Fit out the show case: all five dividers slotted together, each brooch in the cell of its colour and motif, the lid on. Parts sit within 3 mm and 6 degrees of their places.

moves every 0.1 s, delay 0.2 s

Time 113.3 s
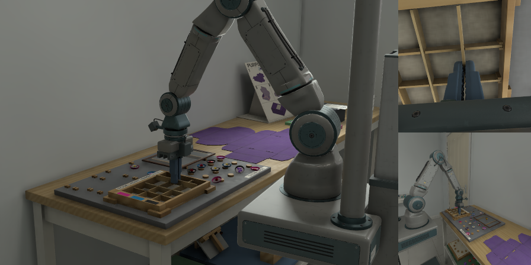C514 R484633620500600500558500582002e526500592

hold
hold
hold
R500500500500500500510
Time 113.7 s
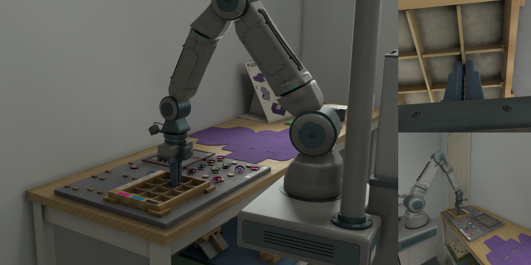C514 R484635620499600500558500582002e524501593

hold
hold
hold
R500494500
R500482500
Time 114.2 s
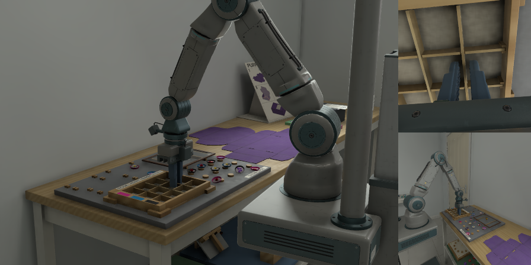C514 R484635620500600500558500582012e524501593

R503476503500500500527
R507482509
R514492520
R521498530
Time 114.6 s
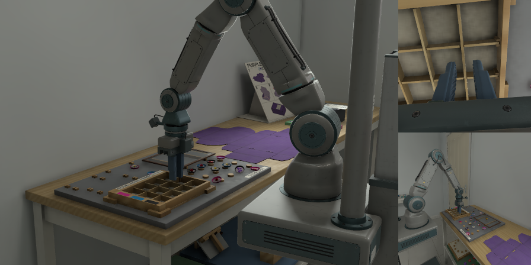C514 R485628620499600500558500582036e528498591

R528499538
R533500544
R535500547
R535500547
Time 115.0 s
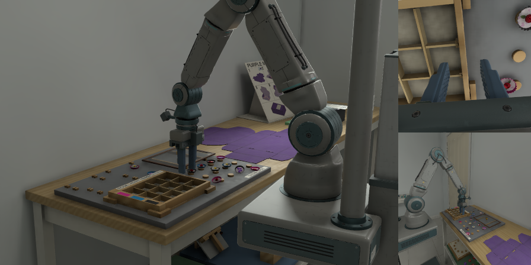C514 R494627633500600500558500582039e533497596

R532499545
R529499540
R524499532
R517499523
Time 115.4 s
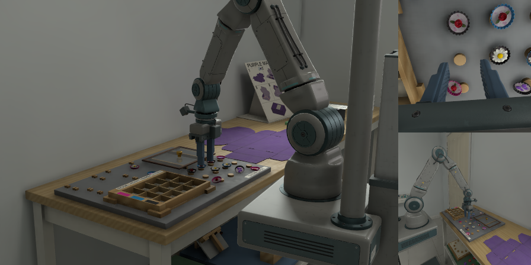C514 R507627652500600500558500582039e538498606

R509499513
R503499506
hold
R500500500
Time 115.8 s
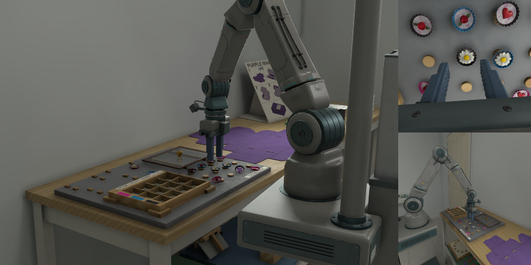C514 R514626660500600500558500582039e541499611

hold
R500505500
R501513500
R501519500500500500497
R501519500
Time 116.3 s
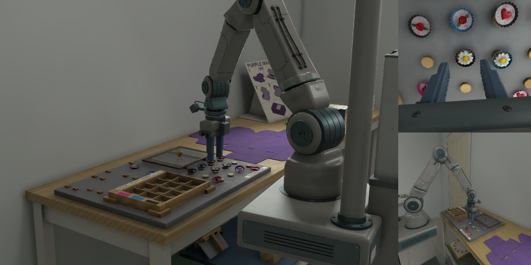C514 R514628661500600500558500582039e541499611

R500515500
R500511500
R500507500
hold
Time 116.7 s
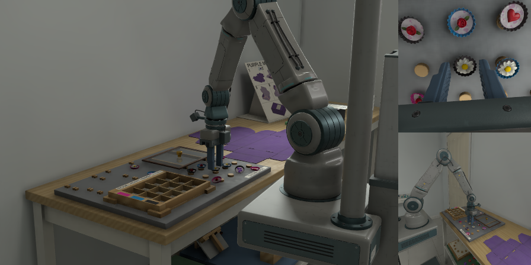C514 R514635661500600500558500582036e538502615

hold
R500500500500500500497
hold
R500500500500500500497
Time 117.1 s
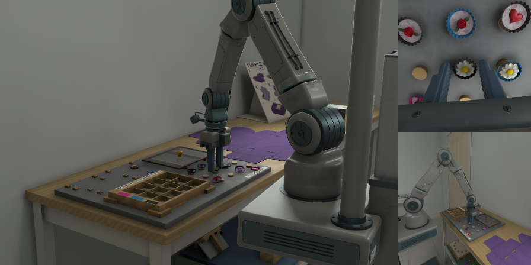C514 R514636661500600500558500582036e537503617

hold
R500498500
R500489500
R500480499
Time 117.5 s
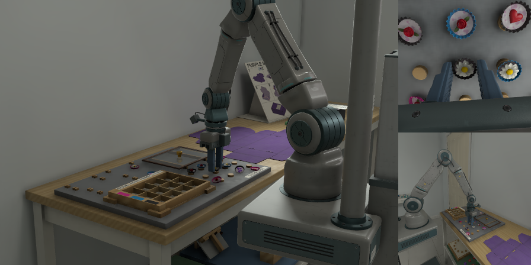C514 R514636661500600500558500582031e537503617

R497477493
R494481485
R488489474
R485496464
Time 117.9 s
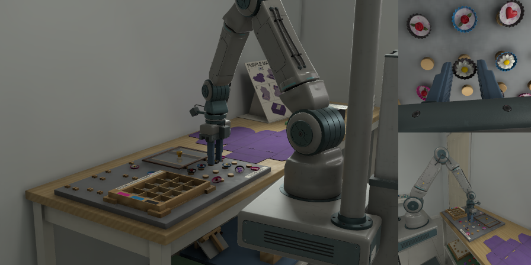C514 R513629659500600500558500582031e540500612

R481500456
R479500452
R478500450
R478500450499501500500
